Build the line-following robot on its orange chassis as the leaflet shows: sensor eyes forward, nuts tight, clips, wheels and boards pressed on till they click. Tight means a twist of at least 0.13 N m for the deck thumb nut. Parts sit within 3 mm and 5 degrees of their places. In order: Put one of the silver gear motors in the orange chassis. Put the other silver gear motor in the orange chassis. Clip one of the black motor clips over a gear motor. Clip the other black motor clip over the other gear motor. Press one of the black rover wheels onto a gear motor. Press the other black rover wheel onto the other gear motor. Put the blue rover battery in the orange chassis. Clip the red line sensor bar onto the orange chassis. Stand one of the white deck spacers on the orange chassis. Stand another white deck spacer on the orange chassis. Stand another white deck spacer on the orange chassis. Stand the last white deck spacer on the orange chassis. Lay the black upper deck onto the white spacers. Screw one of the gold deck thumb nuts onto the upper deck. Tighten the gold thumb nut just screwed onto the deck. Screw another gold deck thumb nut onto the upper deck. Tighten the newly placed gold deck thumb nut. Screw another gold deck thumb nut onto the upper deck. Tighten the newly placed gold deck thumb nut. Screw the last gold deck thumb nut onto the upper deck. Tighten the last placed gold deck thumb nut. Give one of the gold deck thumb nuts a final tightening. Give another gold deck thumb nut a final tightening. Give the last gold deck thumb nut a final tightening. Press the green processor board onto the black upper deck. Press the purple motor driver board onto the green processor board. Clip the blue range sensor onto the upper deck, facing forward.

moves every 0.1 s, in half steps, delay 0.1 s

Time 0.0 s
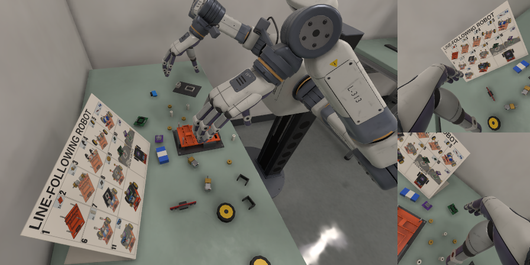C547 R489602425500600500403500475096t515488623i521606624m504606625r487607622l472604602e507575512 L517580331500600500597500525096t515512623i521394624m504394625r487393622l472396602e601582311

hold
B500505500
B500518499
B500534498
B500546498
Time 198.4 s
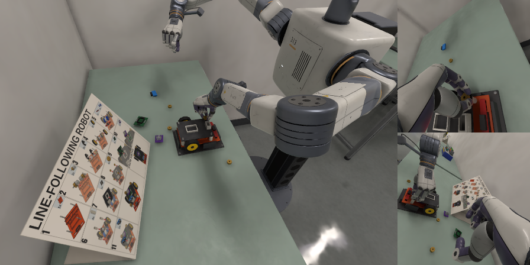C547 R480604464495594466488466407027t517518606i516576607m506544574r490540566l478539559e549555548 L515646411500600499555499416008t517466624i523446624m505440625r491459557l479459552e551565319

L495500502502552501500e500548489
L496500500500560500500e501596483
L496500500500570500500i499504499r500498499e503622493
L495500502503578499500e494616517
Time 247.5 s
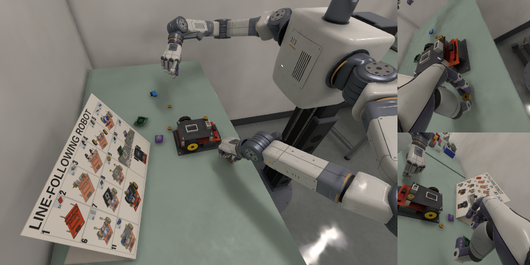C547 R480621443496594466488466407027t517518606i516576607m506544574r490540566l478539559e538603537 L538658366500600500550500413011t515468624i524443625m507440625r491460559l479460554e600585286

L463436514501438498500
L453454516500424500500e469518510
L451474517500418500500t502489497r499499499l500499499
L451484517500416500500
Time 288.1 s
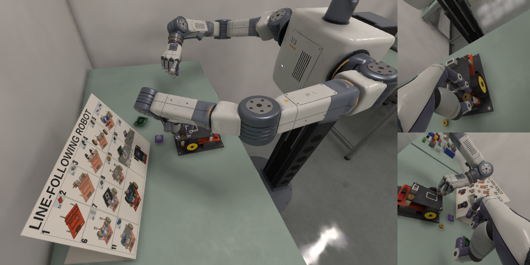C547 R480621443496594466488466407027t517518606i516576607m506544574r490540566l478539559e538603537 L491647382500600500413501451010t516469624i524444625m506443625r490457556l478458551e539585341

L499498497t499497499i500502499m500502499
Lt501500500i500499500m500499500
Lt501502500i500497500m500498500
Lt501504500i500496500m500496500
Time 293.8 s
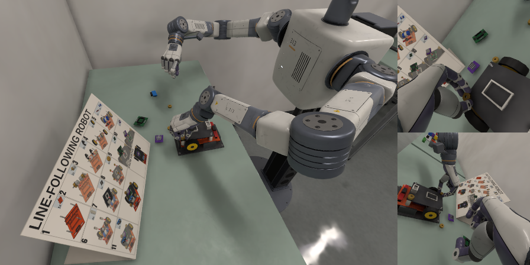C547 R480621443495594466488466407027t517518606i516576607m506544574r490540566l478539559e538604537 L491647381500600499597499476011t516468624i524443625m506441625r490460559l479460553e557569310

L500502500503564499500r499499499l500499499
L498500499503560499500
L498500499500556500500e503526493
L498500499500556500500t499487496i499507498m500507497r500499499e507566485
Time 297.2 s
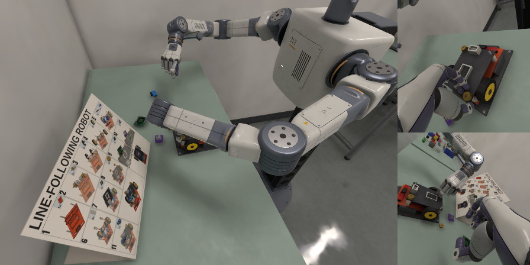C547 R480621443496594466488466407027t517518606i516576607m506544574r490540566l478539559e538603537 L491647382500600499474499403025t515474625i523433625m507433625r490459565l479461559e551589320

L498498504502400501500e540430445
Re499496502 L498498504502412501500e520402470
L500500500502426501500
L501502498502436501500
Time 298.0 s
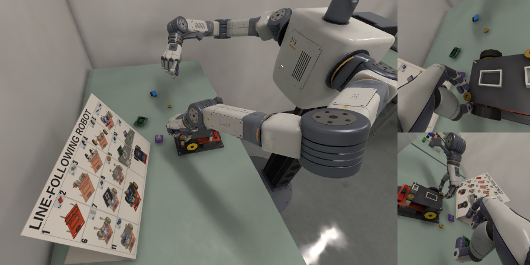C547 R480621443496594466488466407027t517518606i516576607m506544574r490540566l478539559e538603537 L490646381500600500579500439025t513473624i523433625m507433625r490459566l479461559e559565309

L501502503500432500500t504501500
L501504503500422500500
L499502502500400500500t504502500e462522542
L498500499500382500500
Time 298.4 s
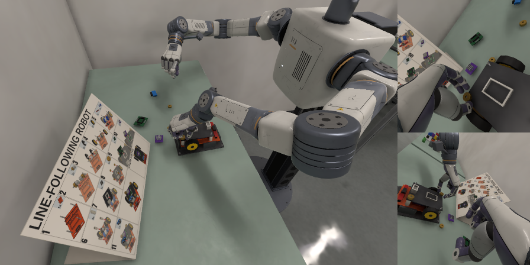C547 R480621443496594466488466407027t517518606i516576607m506544574r490540566l478539559e538603537 L491646382500600500599500483023t515472624i523433625m507433625r490459566l479461559e557569311

L498498499498374499500t499501500e438520584
L500502500498372499500
L500502500498374499500t498500500e448532593
L504502500497398497500
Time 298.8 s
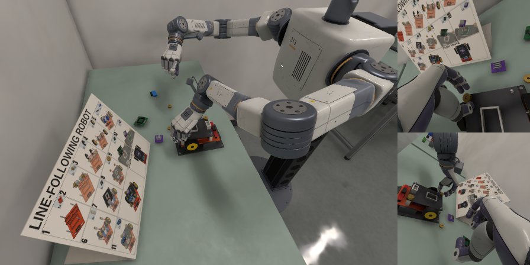C547 R480621443496594466488466407027t517518606i516576607m506544574r490540566l478539559e538603537 L490646381499600501577500564025t516473624i523433625m507433625r490459566l479461559e546574325

L504500500497444497500
hold
hold
hold
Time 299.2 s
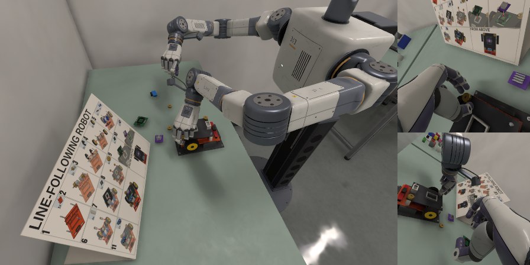C547 R480621443496594466488466407027t517518606i516576607m506544574r490540566l478539559e538603537 L491647381500600500540500592025t515474624i523433625m507433625r490459566l479461559e541578335

hold
L499500502t500496500i500505500m500505500
L500500500500498500500
Li500505500m500505500
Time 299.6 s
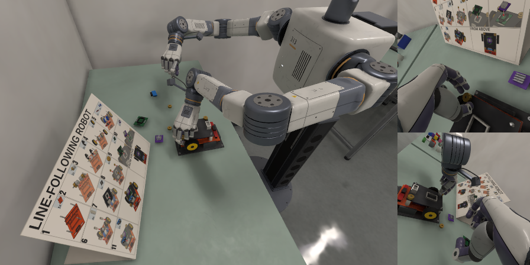C547 R480621443496594466488466407027t517518606i516576607m506544574r490540566l478539559e538603537 L491647381500600500540500592024t515473624i523434626m507434625r490459566l479461559e541578335

L500500500500500500500t500497500i500505500m500505500
Lt500501500i500505500m500505500
Li500506500m500505500
Lt500497499i500502499m499502499
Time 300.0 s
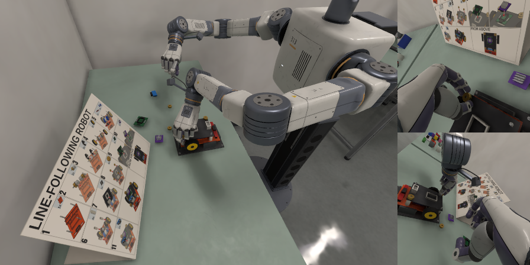C547 R480621443496594466488466407027t517518606i516576607m506544574r490540566l478539559e538603537 L491647381500600500539500592015t515470624i524440626m507440626r490459566l479461559e541578335

Lt501487497i499504498m499505497r500500499l500500499
Lt502479494i498508497m499508496r500500497l501500497
Lt502479494i498509497m500509496
L500500500500522500500t501485496i499507498m500507497r500500497l501499497
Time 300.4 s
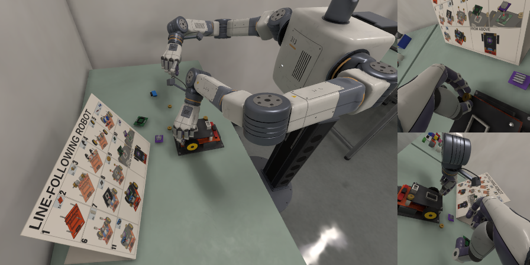C547 R480621443496594466488466407027t517518606i516576607m506544574r490540566l478539559e538603537 L491647381500600500539500592012t515469624i523442625m506442625r490459565l479461558e541578335

L498500499500566500500i499507497r500500497l501499497e519474452
L498500499500604500500
L498500499500618500500t501484495i499507497m499508496r500500497l500500498e550466413
L498500499502620501500t501482494i498508497m499508496l500500498
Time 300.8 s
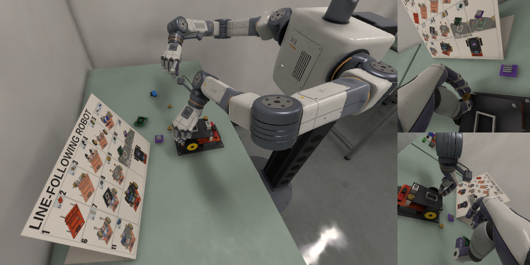C547 R480621443496594466488466407027t517518606i516576607m506544574r490540566l478539559e538603537 L491647381500600500573500568011t516468624i524443625m506442625r490459561l479460555e545575327

L500500500502622501500t501480493i498509497m500509496r500499497l500500498e561480418
L500500500500612500500t501479492l500499498
L500500500502596501500t500479492m500509496e534474463
L499500502502582501500t499480493i498510496r499499498e522462481
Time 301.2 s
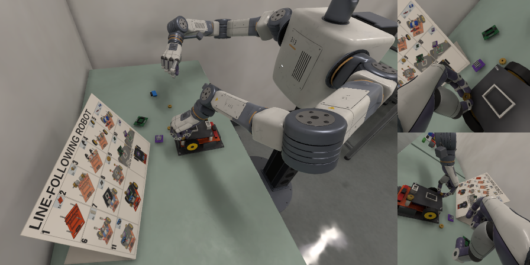C547 R480621443495594466488466407027t517518606i516576607m506544574r490540566l478539559e538602537 L491647381501600499600499491010t517467624i524442625m506442625r490459558l479460552e556570312

L499500502502574501500
L499500502500564500500t498481493i498511496r500499499l500499499
L498500499500556500500
L497500501502554501500e506540487
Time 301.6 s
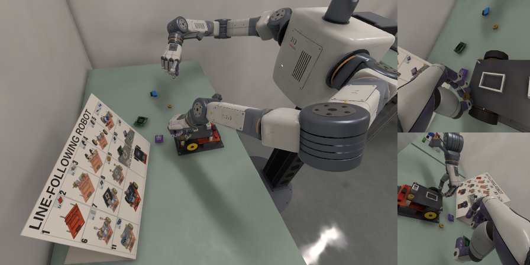C547 R480621443496594466488466407027t517518606i516576607m506544574r490540566l478539559e538603537 L491647382500600499581499442009t517467624i524442625m506443625r490458556l478459551e558563310

L497500501502554501500e508578482
Re500500500 L499500502500562500500e508600486
L499500502500572500500e498608505
L500500500500580500500t497480492i498509496m500507496r499499500e487604525
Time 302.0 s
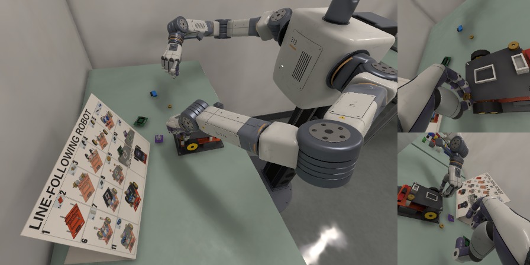C547 R480621442495594467488466407027t517518606i516576607m506544574r490540566l478539559e538603537 L491647382500600500552500415009t517468624i524443625m506444625r490458556l478458551e560575308

L500500500500592500500
L500500500500606500500
L500500500498618499500
L502500501499624497500t495481493i498512496
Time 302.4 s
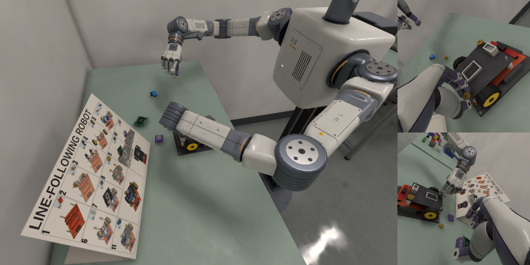C547 R480621443495594467488466407027t517518606i516576607m506544574r490540566l478539559e538603537 L491647381499600500491500400009t518467623i524441625m506443624r490457556l478458551e554590316

L502498501499594497500e448488588
L502498501499546497500
hold
hold
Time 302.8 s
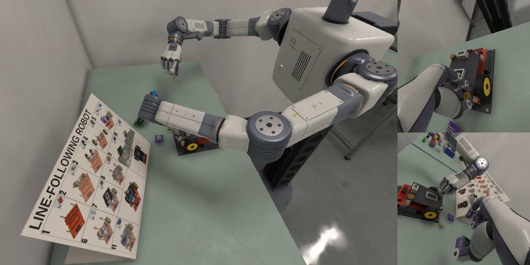C547 R480621443496594466488466407027t517518606i516576607m506544574r490540566l478539559e538603537 L491647382500600501434501425009t518467624i525441625m506444624r490457556l478458551e544590332

hold
Lt494481492m500506497
Lt495486495i498509497m500504498
Lt499496499i499502499m500501499
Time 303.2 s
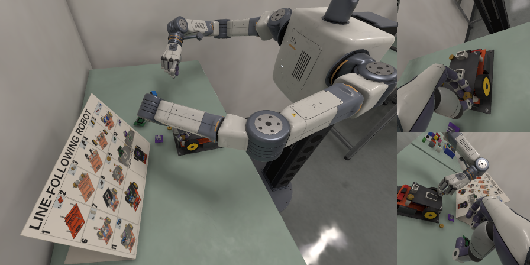C547 R480621443496594466488466407027t517518606i516576607m506544574r490540566l478539559e538603537 L491647382500600500434500425009t517467624i525441625m506444624r490457556l478458551e544590332

Lt500501500i500499500m500499500
Lt500503500i500497500m500497500
Lt499505500i500494500m500493500
Lt498512500i500487499m500484500r500500503l500501501
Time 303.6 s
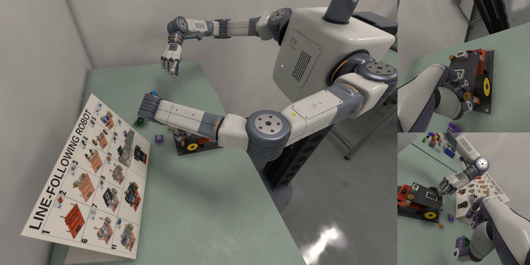C547 R480621443496594466488466407027t517518606i516576607m506544574r490540566l478539559e538603537 L491647382500600500434500425015t518470624i525439625m506441624r490457556l478458551e544590332

Lt497511500i499490500m501486501r500502506l501502505
Lt498505500m501492501r500501504l500501504
Lr500502505l501501506
hold
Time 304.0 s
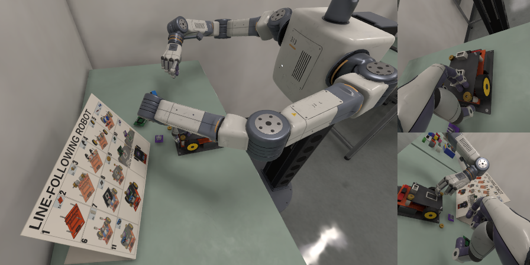C547 R480621443496594466488466407027t517518606i516576607m506544574r490540566l478539559e538603537 L491647382500600500433500425037t516480624i524428625m506428625r490458561l478460555e544590332

Lr500502503l501501504
L500500500r500500502l500500502
Lr500500502
hold
L499494502m500500501
L498474505500496500500
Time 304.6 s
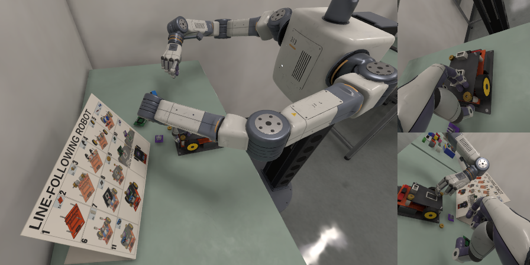C547 R480621443496594466488466407027t517518606i516576607m506544574r490540566l478539559e538603537 L491646382500600500434500425036t516479624i524428625m506428625r490460566l478461559e544590332

L491454516500486500500
L478458539499462502500e497478497
L468476558499440502500m500500499e500484496
L466490561500428500500
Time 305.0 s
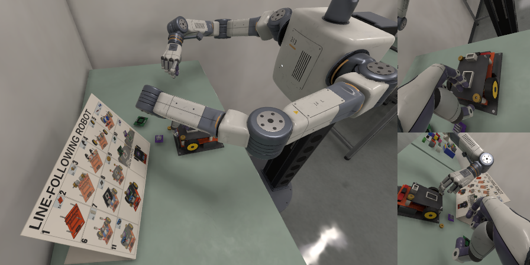C547 R480621443496594466488466407027t517518606i516576607m506544574r490540566l478539559e538603537 L489640385500600500443500418036t516479624i524428625m507428626r490460566l478461559e543586332

L465498559502424501500
L467502555502422501500
L469506554502424501500e506490487
L468514556501424503500
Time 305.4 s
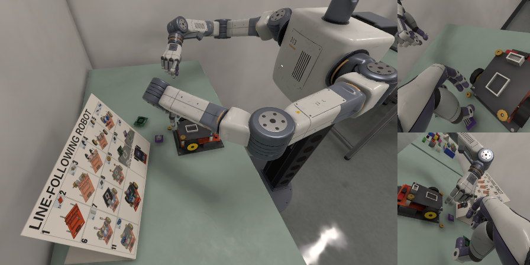C547 R480621443496594466488466407027t517518606i516576607m506544574r490540566l478539559e538603537 L482639398500600499492499400036t516479624i524428625m506428625r490460566l478461559e544586330

L469528554501428503500
L475556546502442501500
L482574531502458501500
L492576514e495520517
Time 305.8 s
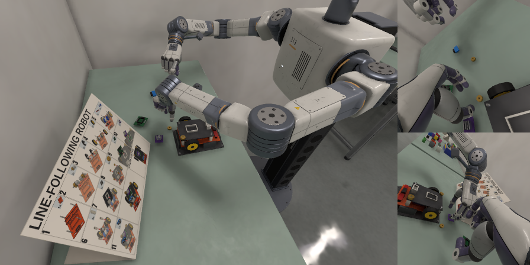C547 R480621443496594466488466407027t517518606i516576607m506544574r490540566l478539559e538603537 L475644408500600500541500409036t515479624i524428625m506428625r490460566l478461559e543584332

L498560504499492502500e500522509
L500532500e504516502
L502512501e503506499
hold
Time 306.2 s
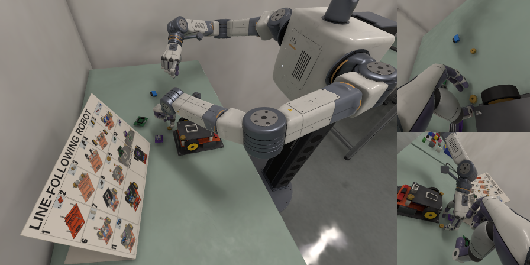C547 R480621443496594466488466407027t517518606i516576607m506544574r490540566l478539559e538603537 L474656410500600500549500413036t516479624i524428625m506428625r490460566l478461559e543589334

hold
L500502500i500501500m500501500
L500516500t500498500i500502500
L499528502t500491499i500505499m500504499r500500498l501500499
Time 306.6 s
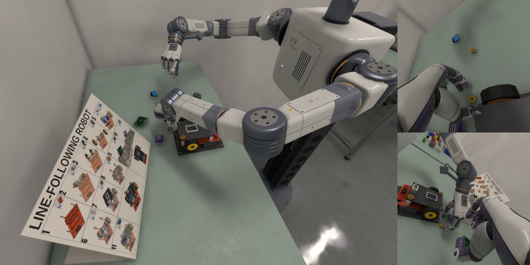C547 R480621443496594466488466407027t517518606i516576607m506544574r490540566l478539559e538603537 L474657410500600500549500413036t516479624i524428625m506428625r490460566l478461559e543589334

L499534502t500498500i500502500m500501500r501500500l501500500
L498530499t500490498i499505499m500505499r500500499l500500499
L500520500t500498500i500501500m500501500r500500501l500500501
L500506500t500490498i500505499m500505499r500500498l500500498
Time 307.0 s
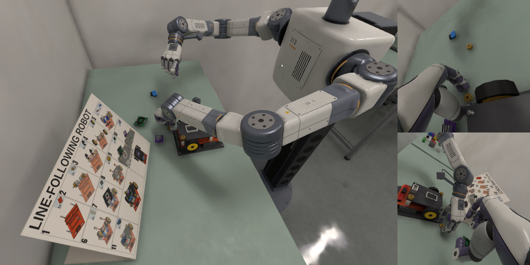C547 R480621443496594466488466407027t517518606i516576607m506544574r490540566l478539559e538603537 L474663410500600500549500413027t516473623i523432625m506431625r490460565l479461559e543593336

Lt499505502i501498501m500498501r500500501l500500501
Lt500507502
Lt500508502
Lt501505500
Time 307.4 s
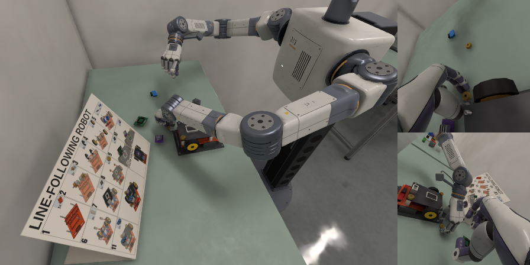C547 R480621443496594466488466407027t517518606i516576607m506544574r490540566l478539559e538603537 L474664411500600500549500413024t514472624i524432625m506432625r490460565l479461559e543593336

Lt501495500i500506500m500505500
Lm500505500
Lt501495500i500506500m500505500
Lt501496500i500506500m500505500
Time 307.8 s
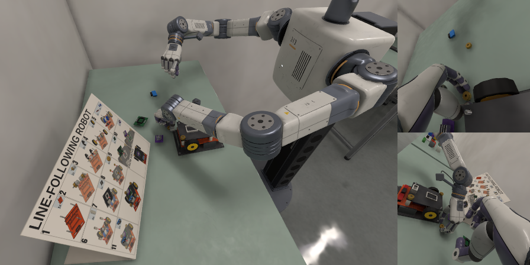C547 R480621443496594466488466407027t517518606i516576607m506544574r490540566l478539559e538603537 L474664410500600500549500413021t514471624i524436626m506434625r490460566l478461560e543593336

Lt500496500i500506500m500505500
Li500507500m500505500
Lt501499499i499502499m500501499
Lt501494498i499503498m500502498r500500499l501500499
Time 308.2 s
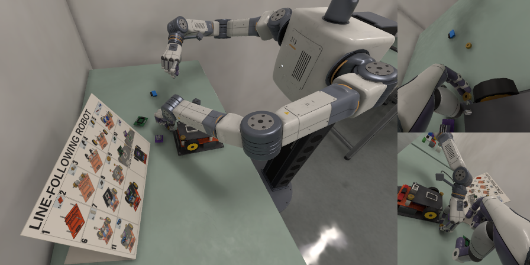C547 R480621443496594466488466407027t517518606i516576607m506544574r490540566l478539559e538603537 L474663410500600500549500413013t514469625i525442626m507439626r490460566l478461560e543593336

Lt502491497i499503498m500503498r500500497l501500497
hold
Li499504499r500500497l501500497
Lr500500497l500500498
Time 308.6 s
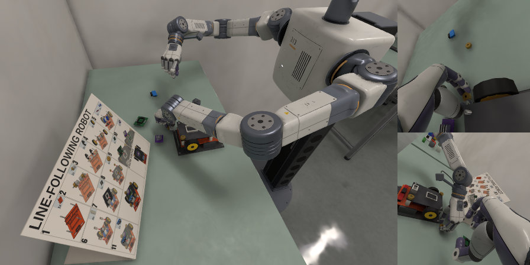C547 R480621443496594466488466407027t517518606i516576607m506544574r490540566l478539559e538603537 L474664410500600500549500413012t515467624i524442625m507439625r490460564l479461557e543593336

Ll500500498
Lr500500497l500500498
hold
Lr500499497l500499498
R495490506 L500484500
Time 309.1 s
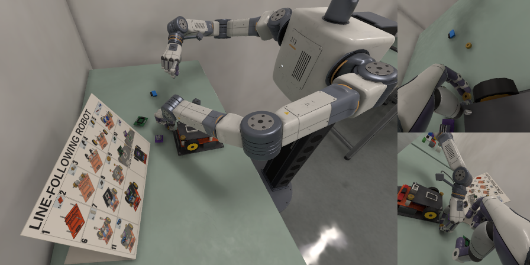C547 R480621443496594466488466407027t517518606i516576607m506544574r490540566l478539559e538603537 L474664410500600500549500413012t515467624i524441626m507439625r490460560l479461554e543593336

R487470518 L500458500
R472450538 L500440500500488500500t501493498r500499499l500499498e498452484
R456436559 L500436500500464500500e497430483
R447434570 L502448501500444500500
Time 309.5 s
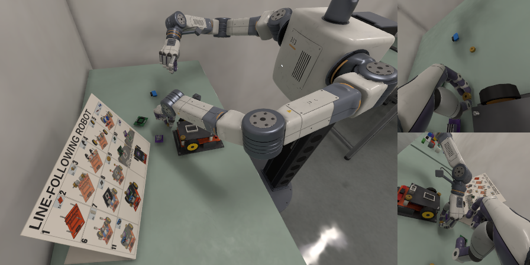C547 R477615446495594466488466407027t517518606i516576607m506544574r490540566l478539559e537601538 L474656410500600500552500415012t515467624i524441626m507439625r490459558l478459552e543588334

R446438572 L503462499500436500500t501492498i499505498r499499499e499452493
R451446566 L503478499501434498500t501490498i499506498m499505499e502500495
R453450560500500500500 L503482499501428498500t501490497m499505498e498512505
R456452555 L503480497498420499500r500499499e492502518
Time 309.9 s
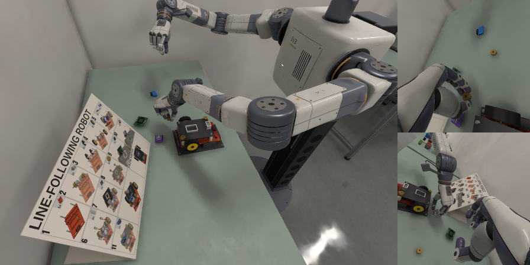C547 R466603461496594466488466407027t517518606i516576607m506544574r490540566l478539559e534595536 L475648410500600499582500443012t515467624i524442625m506439625r490458557l478459551e543579332

R473468536 L503478499497416501500t501490497e485492535
R491488516 L504480500497414501500e483494543
L507482499497414501500e482496551
L509484495498414499500e480496559
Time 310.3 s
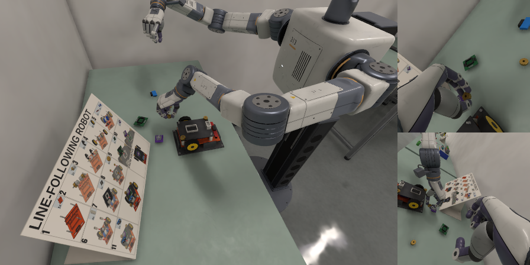C547 R460596469496594466488466407027t517518606i516576607m506544574r490540566l478539559e531592534 L476644410500600499600500498011t515467624i524442625m506440625r490457556l478459551e540579337

L510486493498414499500e480496564
R498500499e498500499 L511488494498416499500
Re500494500 L514490493496416498500e488514567
L515490491496416498500e490526566
